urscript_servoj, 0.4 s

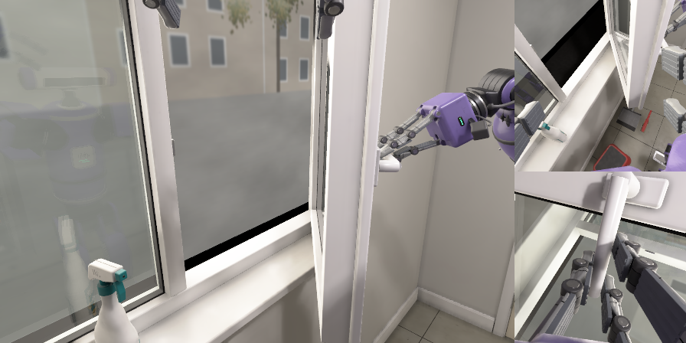R joints 16 75 42 136 -74 74 -79, 389 -223 1370, 62 61 -49, 38 31 87, 16. L joints 84 87 0 110 -56 88 16, 366 172 1583, 48 -68 -55, -80 -60 5, 128. Torso joints 538. Camera 127 396 1527, 68 -67 -29, -71 -71 -2
servoj([0.2775, 1.3005, 0.7380, 2.3744, -1.2908, 1.2860, -1.3736]) # right
rq_move(224) # right
servoj([1.4575, 1.5192, 0.0005, 1.9156, -0.9795, 1.5441, 0.2845]) # left
rq_move(0) # left
set_torso([0.538])

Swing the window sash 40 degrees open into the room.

servoj([0.2484, 1.2563, 0.8105, 2.3597, -1.2380, 1.3540, -1.4295]) # right
rq_move(254) # right
servoj([1.4568, 1.5202, 0.0005, 1.9153, -0.9798, 1.5454, 0.2842]) # left
